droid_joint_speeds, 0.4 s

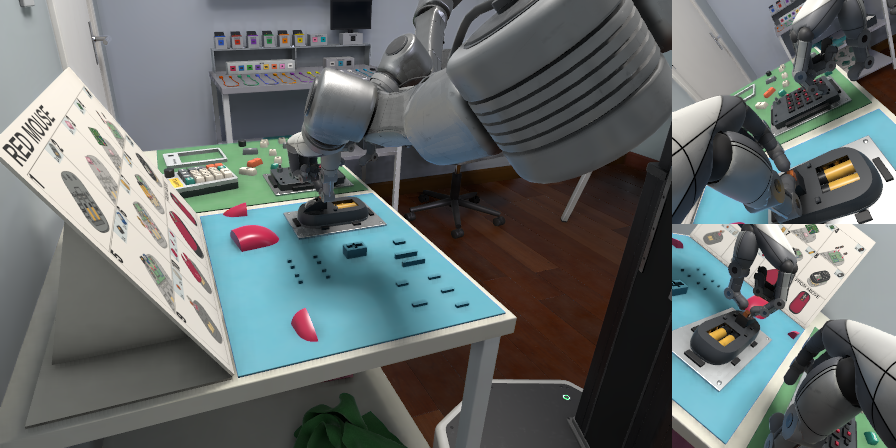R joints 37 65 -90 122 -15 -39 88, 475 -173 59, 11 13 -99, 85 50 16, 20, tips 16 26 122, 17 76 123, 7 47 80, -11 43 71. L joints 47 39 -82 107 33 -29 34, 531 -33 56, -2 -22 -98, -47 86 -18, 0, tips 18 -39 122, 20 -61 124, 7 -47 77, -11 -43 69. Torso joints 847. Base. Camera 495 720 363, 1 -90 -44, -100 -1 0

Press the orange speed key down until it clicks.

[0.00, 0.00, 0.00, 0.00, 0.00, 0.00, 0.00, 0.81, 0.000, 0.000, 0.000, 0.000, 0.000, 0.000, 0.000, 0.000, 0.000, 0.000, 0.000, 0.000, 0.01, 0.00, 0.00, 0.00, 0.00, 0.00, 0.00, 0.96, -0.002, 0.004, 0.000, -0.001, -0.005, 0.000, 0.000, 0.000, 0.006, 0.000, 0.000, 0.004, 0.000, 0.000, 0.000, 0.000]
